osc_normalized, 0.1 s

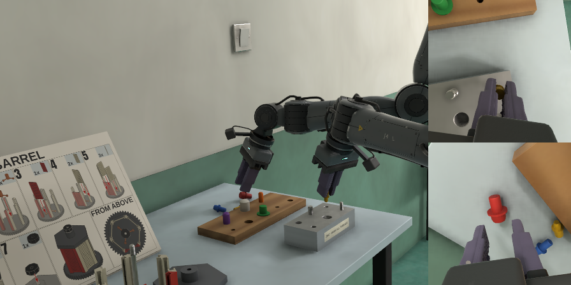R 593 -258 51, 41 -2 -91, -49 84 -24, 31. L 358 -96 89, 28 -29 -91, -73 -68 0, 11. Base. Camera 289 1142 490, 26 -94 -21, -97 -25 -7

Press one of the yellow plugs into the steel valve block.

[0.013, 0.000, -0.025, 0.000, 0.000, 0.000, 0.35, 0.000, 0.000, -0.016, 0.000, 0.000, 0.000, 1.00, 0.000, 0.000, 0.000]
